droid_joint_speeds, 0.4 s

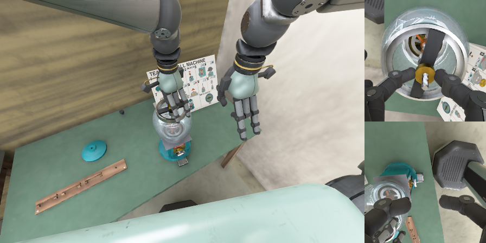R joints 147 45 -117 133 -74 38 -20, 379 -203 407, 1 0 -100, -97 -24 -1, 33, tips 0 -26 129, 23 98 133, 0 24 131, -23 100 132. L joints 135 -1 -125 95 -50 43 33, 495 -33 350, -1 1 -100, 90 43 0, 21, tips 0 20 144, 23 -80 144, 0 -19 146, -23 -80 144. Torso joints 725. Base. Camera 125 -13 725, 59 -10 -80, -17 -99 0

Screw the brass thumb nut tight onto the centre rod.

[0.00, 0.00, 0.00, 0.00, 0.00, 0.00, 0.00, 0.74, 0.000, 0.000, 0.000, 0.000, 0.000, 0.000, 0.000, 0.000, 0.000, 0.000, 0.000, 0.000, 0.16, -0.10, -0.22, 0.05, 0.37, 0.10, -1.54, 0.95, 0.000, 0.000, 0.000, 0.000, 0.004, -0.001, 0.000, 0.000, 0.000, 0.000, 0.004, 0.002, 0.000, 0.000, 0.000, 0.000]
